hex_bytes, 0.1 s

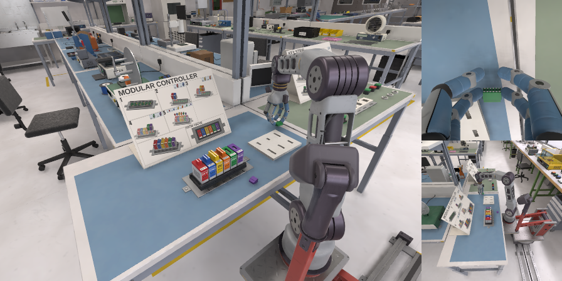R 288 486 897, 0 100 -1, 90 0 43, 19, tips 18 -18 146, 18 17 146, -18 22 148, -18 -22 148. Base. Camera 520, -2 55 83, 100 4 0

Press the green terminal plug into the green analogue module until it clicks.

7E17BF6F28467F77AAD9D80080080080080080080080080080080E7FA800800800
